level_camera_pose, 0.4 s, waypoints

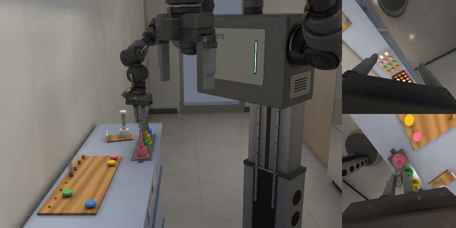R -152 478 1563, 0 100 0, -93 0 37, 19. L 24 132 693, 0 100 0, 66 0 -75, 110. Base. Camera 657, -1 28 96, 100 3 0
R462620641500600500407500537019 L506533423500600500566500425110 B500500500

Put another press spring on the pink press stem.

R461624641500600500407500538013
